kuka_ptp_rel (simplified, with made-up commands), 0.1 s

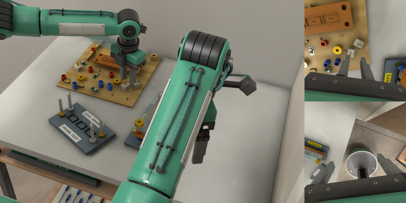R joints 49 5 -50 89 43 -115 58, 579 10 300, 0 0 -100, 0 -100 0, 110. L joints 7 38 -8 84 39 -87 45, 503 493 62, 0 0 -100, 67 -74 0, 27. Torso joints 856. Base. Camera 384 -531 917, 14 72 -68, 99 -15 5

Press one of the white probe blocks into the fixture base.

R: PTP_REL {A1 0.00, A2 0.03, A3 0.02, A4 -0.04, A5 0.01, A6 0.04, A7 -0.05}
L: PTP_REL {A1 -0.18, A2 -0.32, A3 -0.14, A4 -1.34, A5 -0.25, A6 1.29, A7 -0.67}
